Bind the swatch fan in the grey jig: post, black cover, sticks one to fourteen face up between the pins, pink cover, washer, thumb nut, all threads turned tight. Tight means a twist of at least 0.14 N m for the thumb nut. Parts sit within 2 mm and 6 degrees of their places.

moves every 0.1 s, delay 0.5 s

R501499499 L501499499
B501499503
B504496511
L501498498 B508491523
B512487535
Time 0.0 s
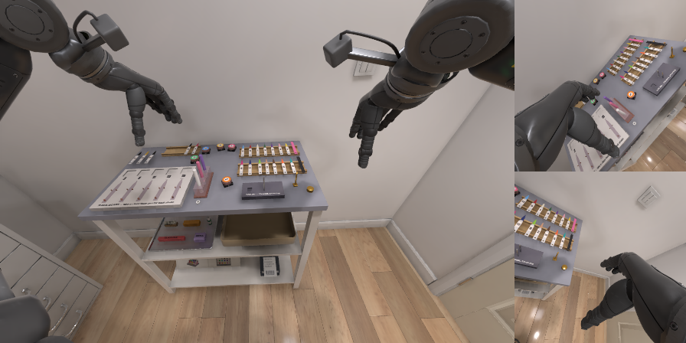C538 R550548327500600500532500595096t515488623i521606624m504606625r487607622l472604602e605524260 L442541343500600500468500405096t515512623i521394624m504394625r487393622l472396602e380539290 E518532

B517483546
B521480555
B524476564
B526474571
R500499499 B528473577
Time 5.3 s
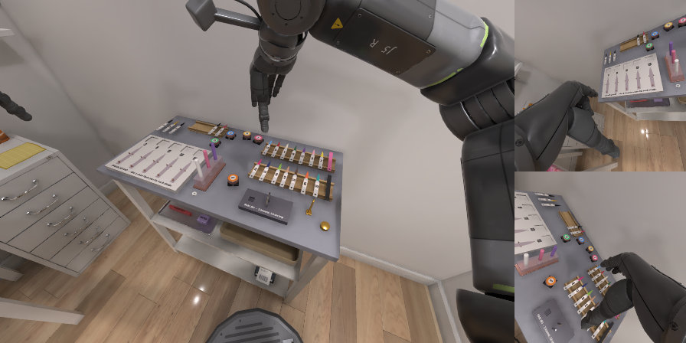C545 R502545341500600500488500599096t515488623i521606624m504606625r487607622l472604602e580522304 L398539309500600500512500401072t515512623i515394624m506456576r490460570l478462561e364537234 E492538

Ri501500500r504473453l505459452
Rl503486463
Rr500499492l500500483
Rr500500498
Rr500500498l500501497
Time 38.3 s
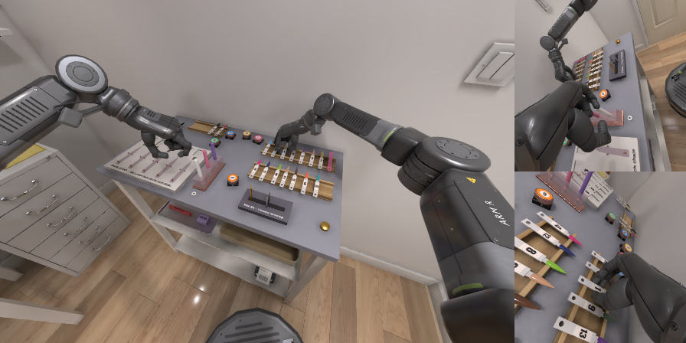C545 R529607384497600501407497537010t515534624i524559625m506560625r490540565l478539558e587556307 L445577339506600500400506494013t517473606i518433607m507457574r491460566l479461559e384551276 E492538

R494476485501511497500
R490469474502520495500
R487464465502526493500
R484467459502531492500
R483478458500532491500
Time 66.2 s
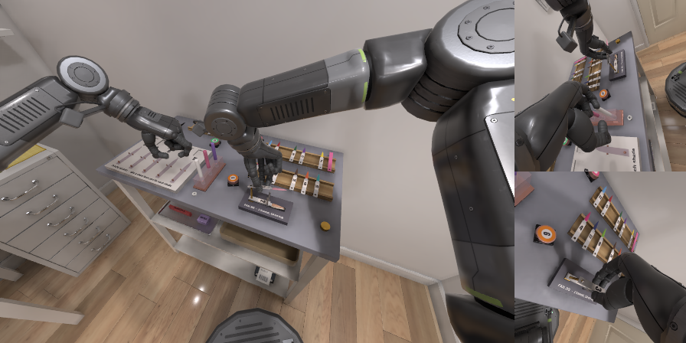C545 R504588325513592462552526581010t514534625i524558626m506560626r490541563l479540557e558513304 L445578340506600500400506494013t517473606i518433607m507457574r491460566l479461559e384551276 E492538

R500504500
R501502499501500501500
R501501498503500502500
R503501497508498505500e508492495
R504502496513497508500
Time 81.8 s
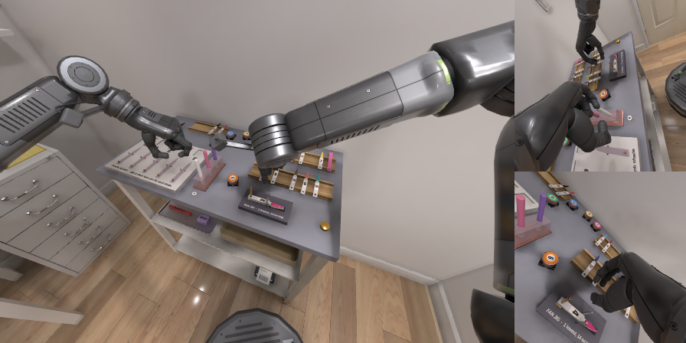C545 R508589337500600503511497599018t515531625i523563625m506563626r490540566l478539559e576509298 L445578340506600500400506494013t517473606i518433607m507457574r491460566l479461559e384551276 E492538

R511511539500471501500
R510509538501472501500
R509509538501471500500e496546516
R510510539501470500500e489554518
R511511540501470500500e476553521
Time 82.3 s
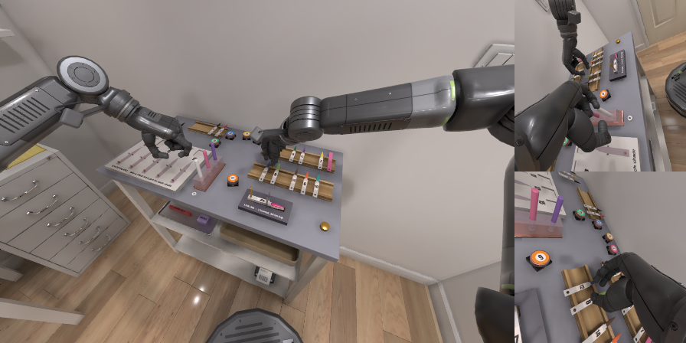C545 R513592357499600502460498592018t515531625i523563625m506563626r490540566l478539559e591521298 L445578340506600500400506494013t517473606i518433607m507457574r491460566l479461559e384551276 E492538

R510511536501472500500
R507508527501478500500
R504504516501486500500
R502500507
R502499502501498500500
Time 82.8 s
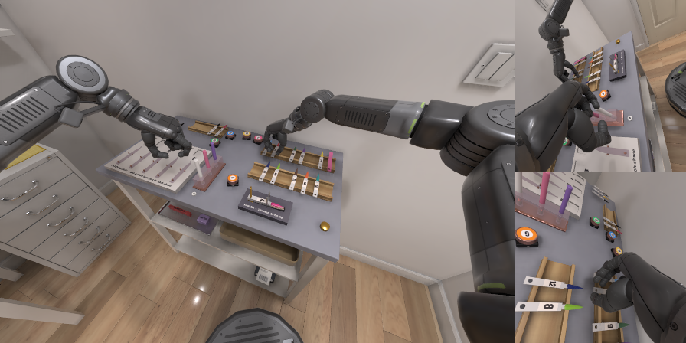C545 R518598378498600501420497560018t515531625i523563625m506563626r490540566l478539559e589546306 L445578340506600500400506494013t517473606i518433607m507457574r491460566l479461559e384551276 E492538

hold
R501499499
hold
hold
R500498499
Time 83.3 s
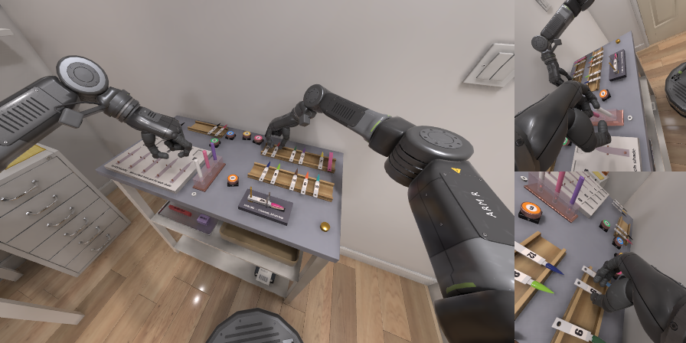C545 R521601387497600500407497537018t515531625i523563625m506563626r490540566l478539559e579553311 L445578339506600500400506494013t517473606i518433607m507457574r491460566l479461559e384551275 E492538

R500498498
hold
hold
R500499499
hold
hold
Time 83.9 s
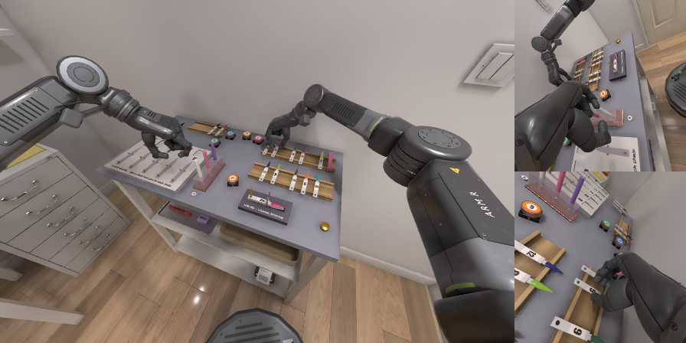C545 R521601387497600501407497537018t515531625i523563625m506563626r490540566l478539559e579553311 L445578339506600500400506494013t517473606i518433607m507457574r491460566l479461559e384551276 E492538

R500503499
R500509498
R500512498
R501511498
R501507499
R501504499t500504499i500499500m500497499
R500501499t500506499i500496500m500494499
Rt500506500
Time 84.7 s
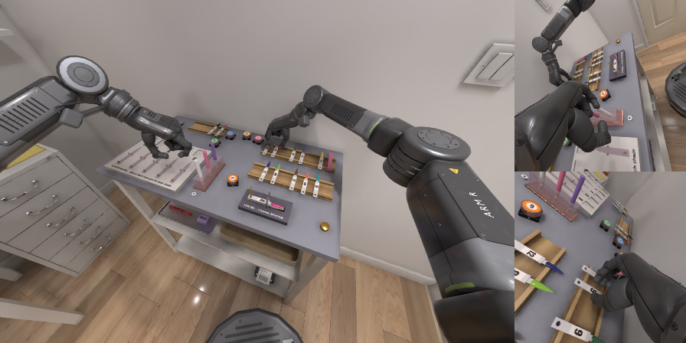C545 R521603387497600501407497537018t515531625i523563625m506563626r490540566l478539559e579553311 L445578339506600500400506494013t517473606i518433607m507457574r491460566l479461559e384551276 E492538

Rt500501500i500496500m500495500
Rt501502499i500500499m500499499
Rr500500499l501500499
Ri500501500r500500498l501501498
R500495499
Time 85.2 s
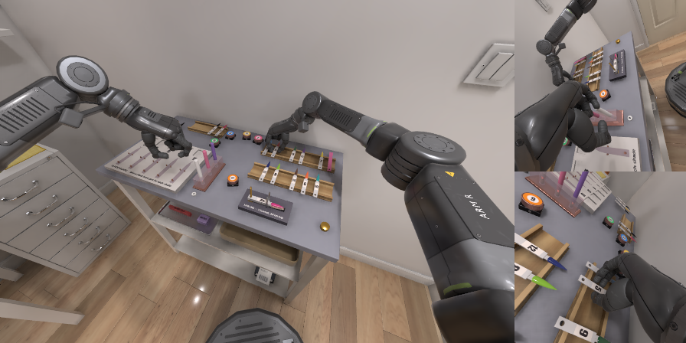C545 R521607387497600501407497537012t515534624i523562625m506560625r490540566l478539559e579555311 L445578339506600500400506494013t517473606i518433607m507457574r491460566l479461559e384551276 E492538

R500489499t500502499i500499500m500499500r500500498
R500483499
R500481498
R499480493501504499500e509483496
R497477486501510497500e518477492
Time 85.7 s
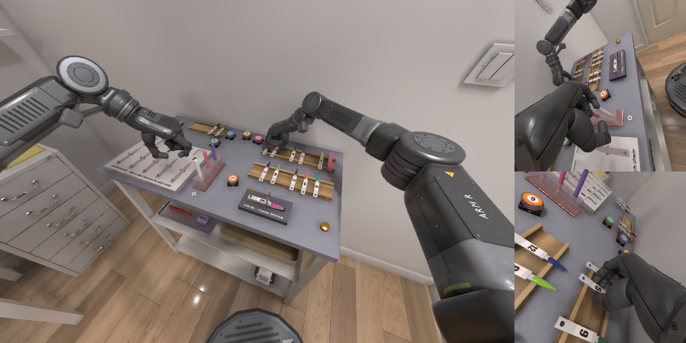C545 R521607387497600501407497537011t515534624i524561625m506559625r490540565l479539558e579556311 L445578339506600500400506494013t517473606i518433607m507457574r491460566l479461559e384551276 E492538

R495469474502519495500
R492463464502526493500
R490467457502530492500
R488477454500532492500
R488490455499533491500e491457490
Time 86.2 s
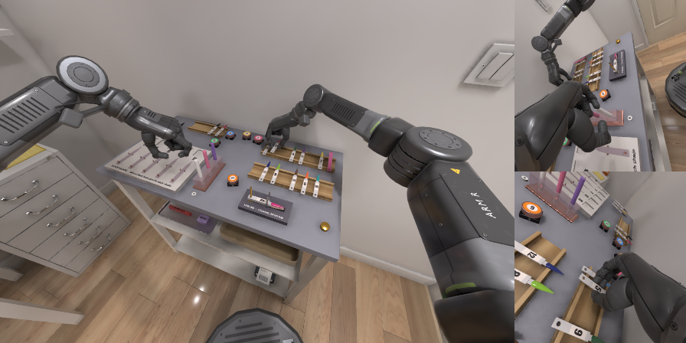C545 R521600387497600501408497538011t515534624i524561625m507560625r490540563l479540557e580552310 L445578339506600500400506494013t517473606i518433607m507457574r491460566l479461559e384551276 E492538

R488496457498533491500e481461494
R489499457498533491500e474466497
R490500457497533492500t499502500l500500499e469472499
R490500457496533492500e466476500
R490500457495533493500e461479501
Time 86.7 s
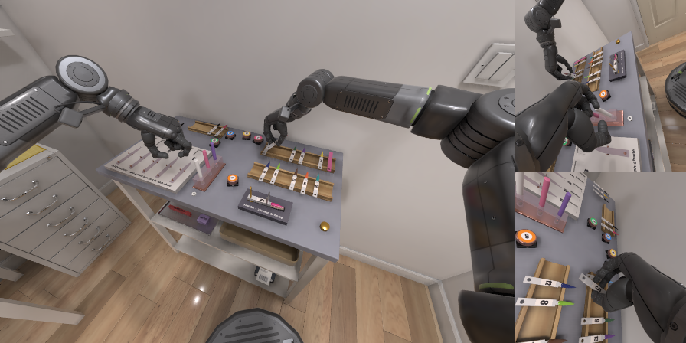C545 R517587371509600503430505571011t515534624i524561625m507560625r490540563l479540557e590532303 L445577339506600500400506494013t517473606i518433607m507457574r491460566l479461559e384551276 E492538

R490499457494533493500
R491500457493532494500
R491500458492531495500
R491500460492530496500
R493500467493525497500
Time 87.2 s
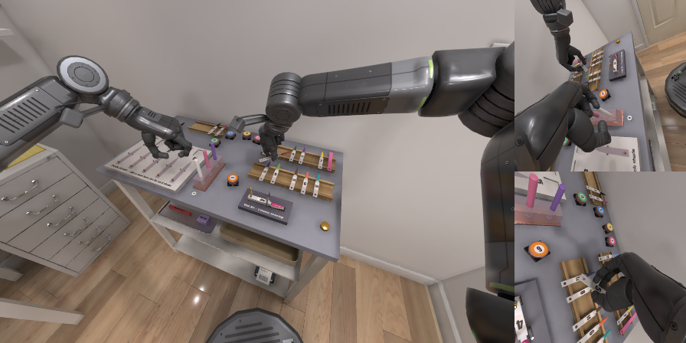C545 R512586351522597491477514596011t515534624i524561625m507560625r490540563l479540557e579516301 L445578339506600500400506494013t517473606i518433607m507457574r491460566l479461559e384551276 E492538

R495500475494518498500e483496499
R498500486496510499500e491499500
Re495498499
hold
hold
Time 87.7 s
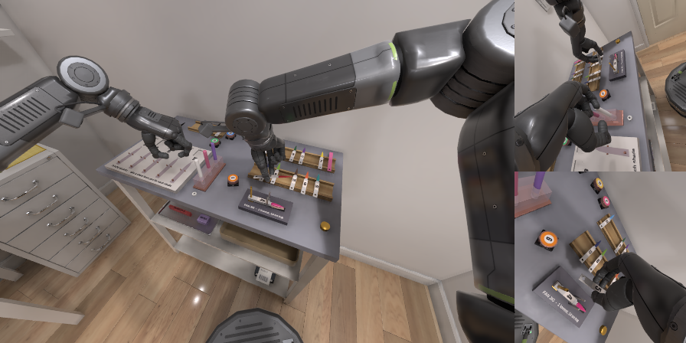C545 R508587331521593470528524593011t515534624i524561625m507560625r490540563l479540556e564510302 L445578340506600500400506494013t517473606i518433607m507457574r491460566l479461559e384551276 E492538

hold
hold
hold
hold
hold
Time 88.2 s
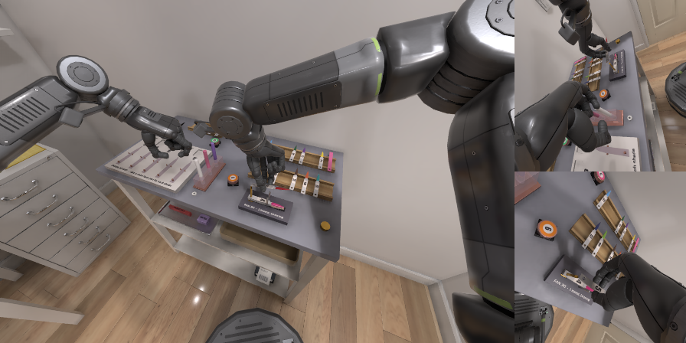C545 R506587324517591462544528585011t515534624i524561625m507560625r490540563l479540556e560509301 L445578340506600500400506494013t517473606i518433607m507457574r491460566l479461559e384551276 E492538

R498500500500499500500
R495501500499498501500
R495503500
R497503500
R500504499500499500500
R501504499
R501504499500500500500
R501503500500501500500
R501503500500502500500
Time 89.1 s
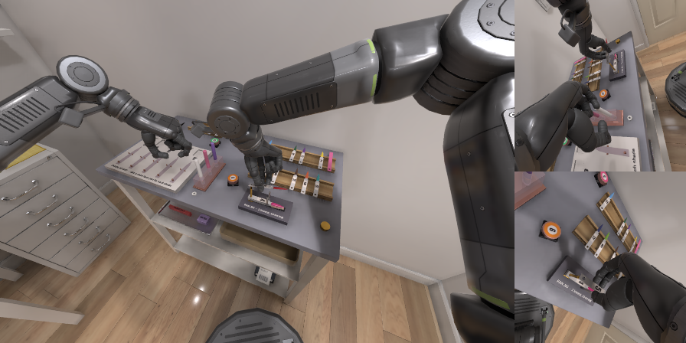C545 R504587324517591461542529586011t515534624i524561625m507560625r490540563l479540556e559510302 L445578340506600500400506494013t517473606i518433607m507457574r491460566l479461559e384551276 E492538

R501503500500503500500
R500504500
R500503499501502500500
R501503499
R502501498503500502500
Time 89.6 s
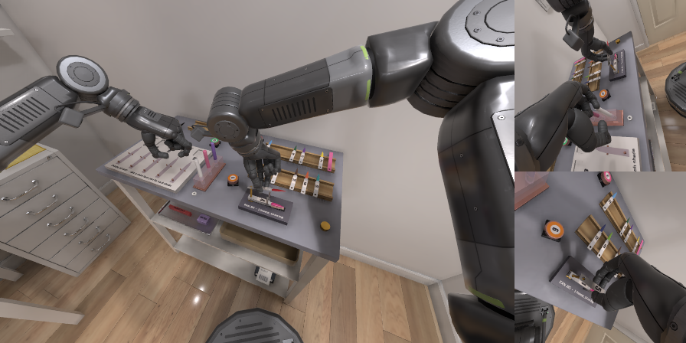C545 R504589325517590461542529586011t515534624i524561625m507560625r490540563l479540556e558511303 L445578340506600500400506494013t517473606i518433607m507457574r491460566l479461559e384551276 E492538

R503501498508498505500
R504502496514496508500
R505503495516496511500
R505504495514497512500
R504504497510497510500
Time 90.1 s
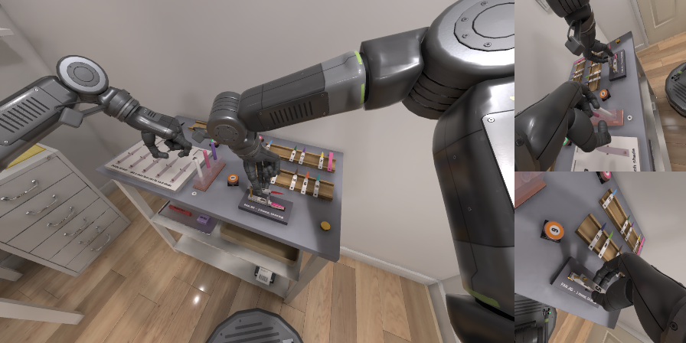C545 R504591325516591461545529585011t514534624i524561625m507560625r490540563l479540556e557512303 L445578340506600500400506494013t517473606i518433607m507457574r491460566l479461559e384551276 E492538

R503503498507497507500t501502500i500499500
R501503499504497504500
R501502499504497502500
R501502499506497500500
R501501498508498498500
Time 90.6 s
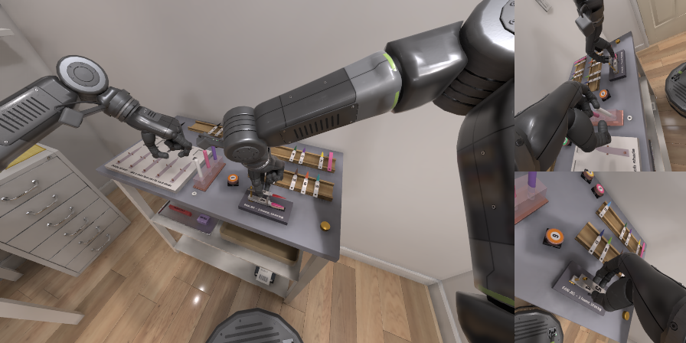C545 R505593324505598479538517591011t514534624i524561625m507560625r490540563l479540556e565509301 L445578340506600500400506494013t517473606i518433607m507457574r491460566l479461559e384551276 E492538

R500502497510499496500t500503499i500498500m500497499
R500504496511501495500e477492498
R500508497508501497500
R500512498
R501515499
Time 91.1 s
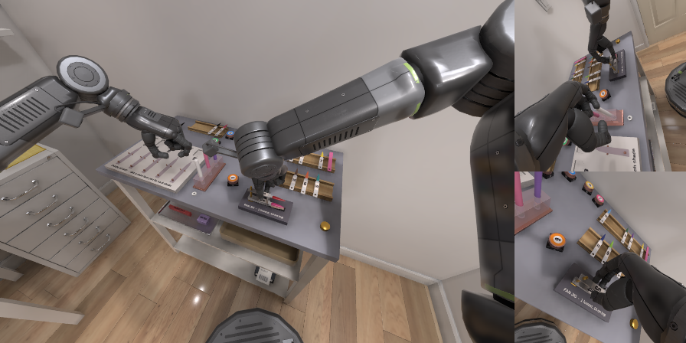C545 R505595324500599489532511594011t515534625i524561625m507560625r490540563l479540556e568509300 L445578340506600500400506494013t517473606i518433607m507457574r491460566l479461559e384551276 E492538

R502514499500500501500
R501509499
hold
hold
hold
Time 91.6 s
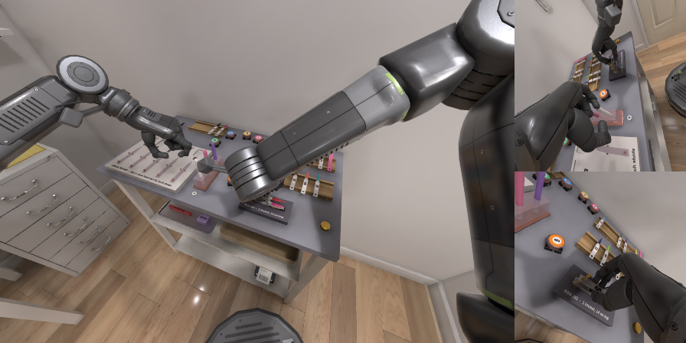C545 R505598324505600502533497595010t515534624i524560626m507559625r490540563l479540556e561508300 L445578340506600500400506494013t517473606i518433607m507457574r491460566l479461559e384551276 E492538

hold
Rt500501500i500499500m500499500
Rt501500500i500501500m500500501
Rt500499500m500501500
Rt500498500i500502500m500502500
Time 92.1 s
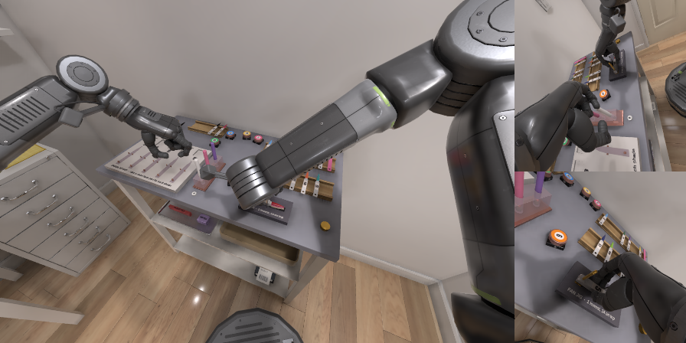C545 R505602324504600502533497595011t515534625i524560626m507559626r490540563l479540556e560510302 L445578340506600500400506494013t517473606i518433607m507457574r491460566l479461559e384551276 E492538

Rt500498500i500503500m500503499
Ri500502500
Rt500499500r500500502l500500501
Rl500500502
R501493499r500500502
R502484500r500500502
R505473501501496500500l500500501
R511466504501489500500e531484484
R518469507500480500500l500499501e547488482
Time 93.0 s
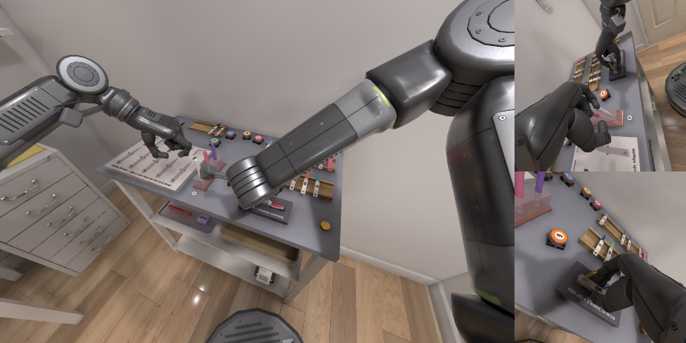C545 R505602324504600502533497595017t515531624i524563626m507563625r490540564l479540557e560510302 L445578340506600500400506494013t517473606i518433607m507457574r491460566l479461559e384551276 E492538

R524478511500473501500e560499482
R528490513500469501500e566511484
R529500514500467501500e570529487
R529505514500466501500e571541486
R529510513500466501500e567552485
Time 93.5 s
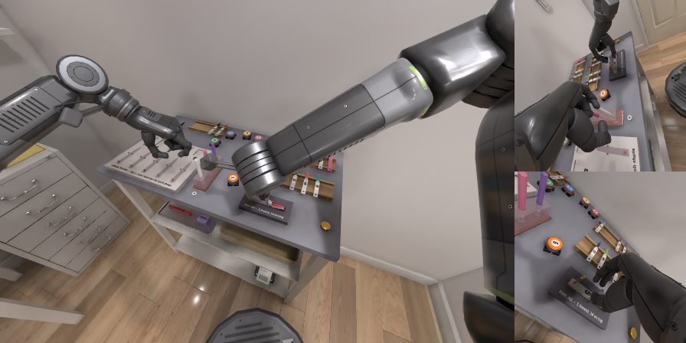C545 R507593325504600503524496597017t515531624i524563626m507563625r490540566l478540559e566506298 L445577339506600500400506494013t517473606i518433607m507457574r491460566l479461559e384551276 E492538

R529511514500466501500e558547480
R529513514500466501500e547545479
R528513513500467500500e535534480
R527513513500468500500e527529483
R526511513500469500500e518527489
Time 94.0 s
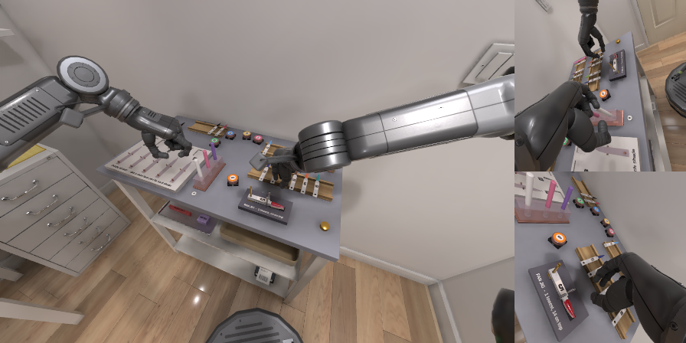C545 R519590331501600503474497596017t515531624i524563626m507563625r490540566l478539560e595513291 L445578340506600500400506494013t517473606i518433607m507457574r491460566l479461559e384551276 E492538

R526511513500469501500e514530493
R524510512500470501500e508525498
R519508509501475501500e503517500
R512504505501483500500
R506502501501491500500
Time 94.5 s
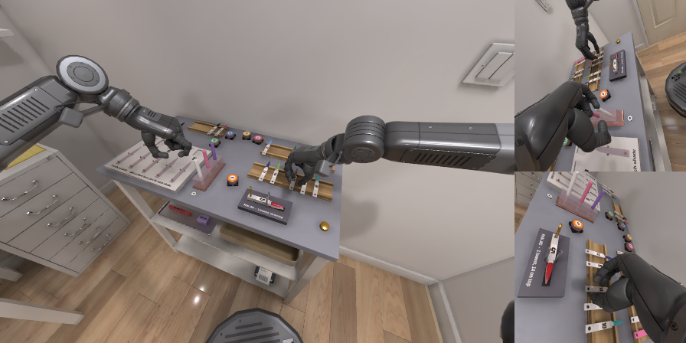C545 R532597338498600502429497570017t515531624i524563626m507563625r490540566l478539560e616532282 L445577340506600500400506494013t517473606i518433607m507457574r491460566l479461559e384551276 E492538

hold
hold
hold
hold
hold
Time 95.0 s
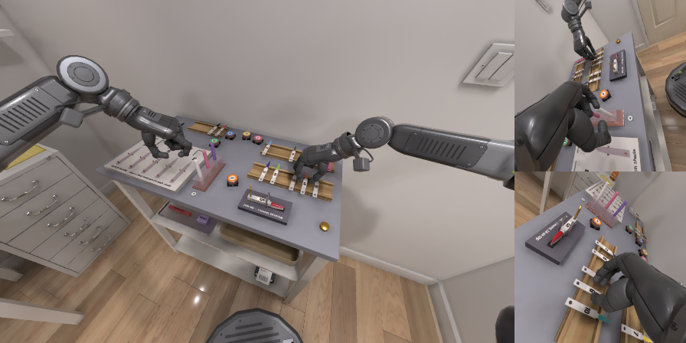C545 R541601342496600501408496538017t515531624i524563626m507563625r490540566l478539560e620542280 L445578340505600500400505494013t517473606i518433607m507457574r491460566l479461559e384551276 E492538

R499498499
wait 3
R499504499
R499510499
R499512499
R499511499
R499507499500500499500
R500505499t500503500i500496500m500498501
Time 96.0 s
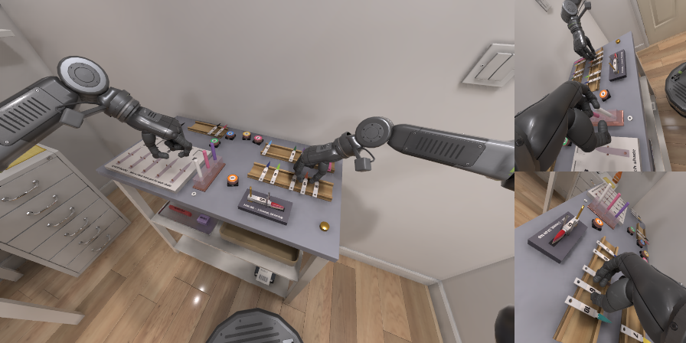C545 R541601343496600501407496537017t515531624i524563626m507563625r490540566l478539560e620543280 L445578340505600500400505494013t517473606i518433607m507457574r491460566l479461559e384551276 E492538

Rt500505500i500494500m500496501
Rt500505500i500494500m500495500
Ri500495500m500494500
Rt500504499i499497499m499498499
Rr500500498l501500498
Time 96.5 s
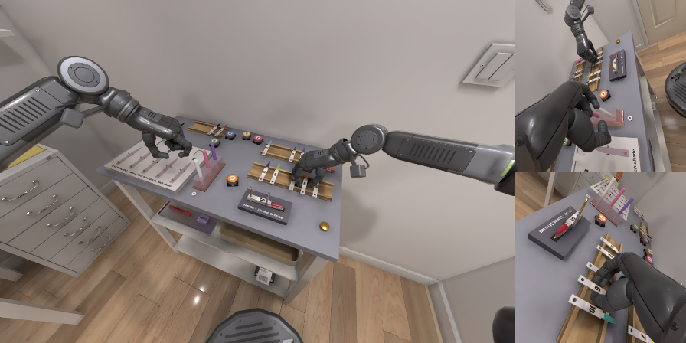C545 R541606342497600501407497537017t515531624i524563626m507563625r490540566l478539560e619544281 L445578340505600500400505494013t517473606i518433607m507457574r491460566l479461559e384551276 E492538

R499498499i499499499l501501498
R499494499r500500497
R499489499
R500484499
R499482499500501500500
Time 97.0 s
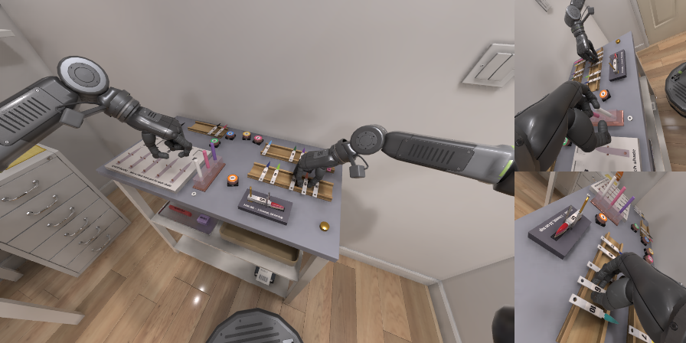C545 R541607343497600501407497537010t515533625i524558626m506559626r490540566l478539559e619545281 L445578340505600500400505494013t517473606i518433607m507457574r491460566l479461559e384551276 E492538

R496482497501505499500
R492483495501511498500
R485479491501519495500e494475500
R479474488501526493500e488466504
R475470486502530491500
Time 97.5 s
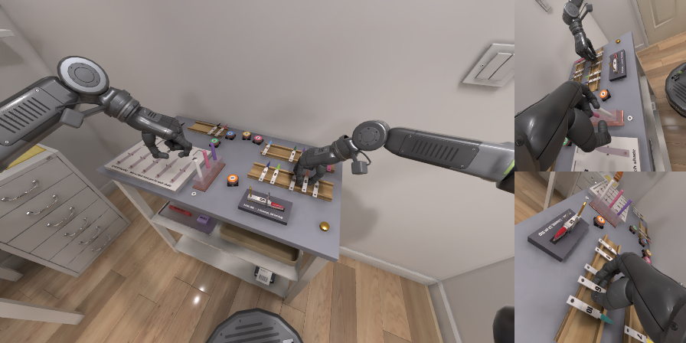C545 R541603343497600501407497537010t515534625i524559626m506559626r490540563l479540557e619544281 L445578340505600500400505494013t517473606i518433607m507457574r491460566l479461559e384551276 E492538

R474471486501533491500
R474479487500533491500
R474487487499533491500
R475494487498533491500e448464524
R475498487497533492500e443468523
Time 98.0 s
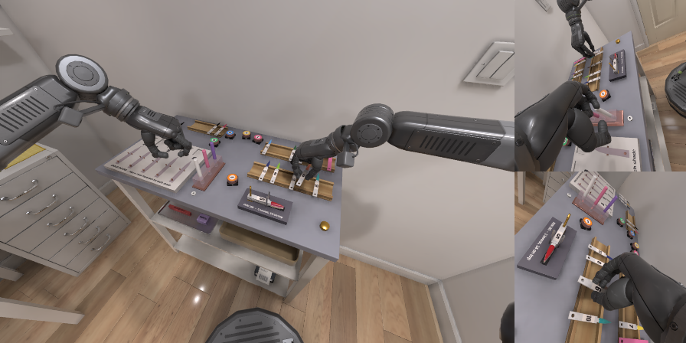C545 R535593339505600502420502560010t515534625i524559626m506559626r490540563l479540557e618535280 L445577339505600500400505494013t517473606i518433607m507457574r491460566l479461559e384551276 E492538

R475500488496533492500e440472521
R475500488495532493500e440479518
R476500488495532493500
R477500488494532494500
R478500488493531494500
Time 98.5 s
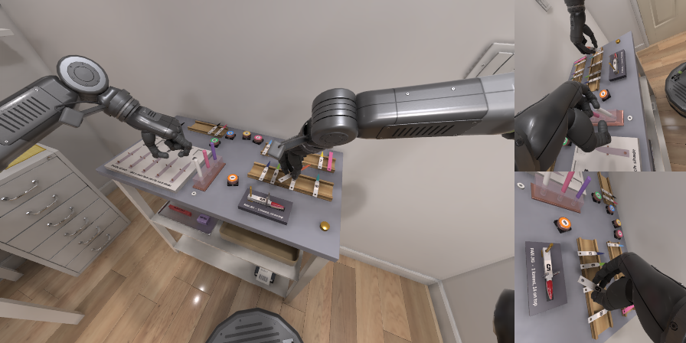C545 R524586334519598495462512592010t515534625i524559626m506559626r490540563l479540557e601518289 L445578340505600500400505494013t517473606i518433607m507457574r491460566l479461559e384551276 E492538

R479500489493530495500
R483501491494524497500
R489500493496517498500
R495499496497509500500
hold
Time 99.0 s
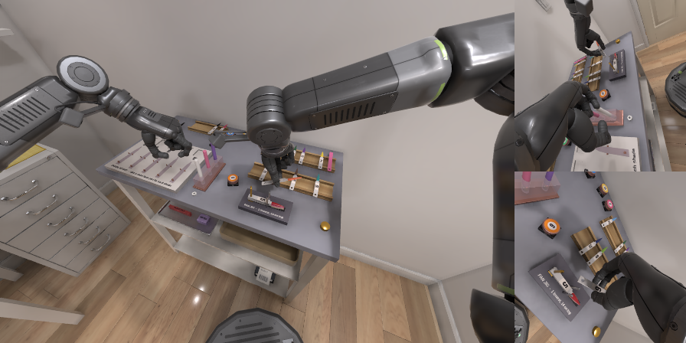C545 R512586327522594473520523595010t515534625i524559626m506559626r490540563l479540557e570508299 L445578340506600500400506494013t517473606i518433607m507457574r491460566l479461559e384551276 E492538

hold
hold
hold
hold
hold
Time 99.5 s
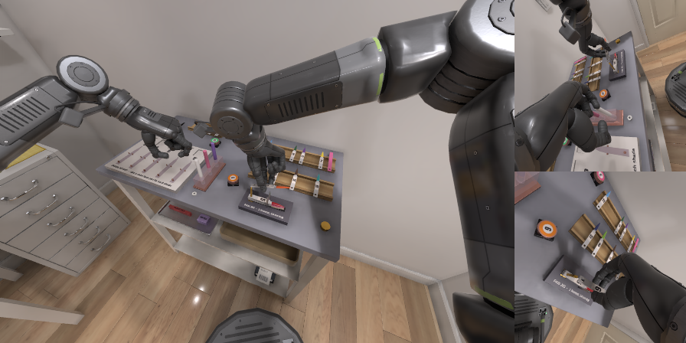C545 R506587324517591462544528585010t515534625i524559626m506559626r490540563l479540557e560509301 L445578339506600500400506494013t517473606i518433607m507457574r491460566l479461559e384551276 E492538

R502500500
R503500500
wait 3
R497499499501503500500e492496498
R493500499502505500500e488497499
R493501500502505500500
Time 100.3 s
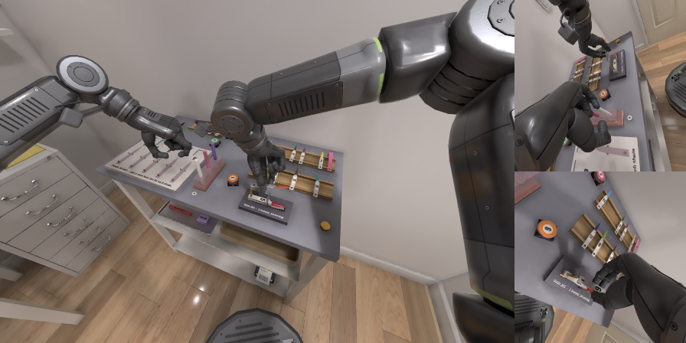C545 R507587324516591462544528585010t515534625i524559626m506559626r490540563l479540557e561509301 L445578340506600500400506494013t517473606i518433607m507457574r491460566l479461559e384551276 E492538

R496503500
R500503500
R501504499
R501503499
R501503499500501500500
